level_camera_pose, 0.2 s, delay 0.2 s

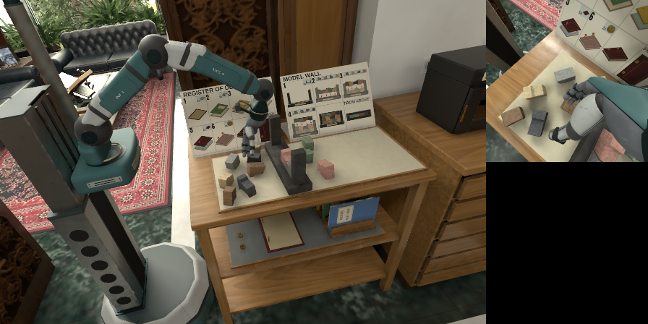R -42 601 874, -11 77 -63, -27 58 77, 66, tips 15 6 125, 24 87 126, 6 87 126. Base. Camera 733, -6 59 81, 99 11 0
R489650468489577437473558577066t500500500i500500500m500500500 B500500500

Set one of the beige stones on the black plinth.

R473655464484583447420521557067i500501500m500501500
